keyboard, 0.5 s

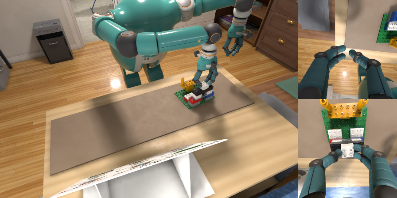R 221 532 631, 5 100 1, 89 -5 46, 25, tips 0 -21 145, 12 22 146, -12 22 146. L 389 495 821, 0 100 -1, -91 0 -41, 7, tips 0 12 145, 12 -11 147, -12 -12 147. Base. Camera 1436, -3 70 71, 100 5 0

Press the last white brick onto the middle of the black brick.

R> f12 x15
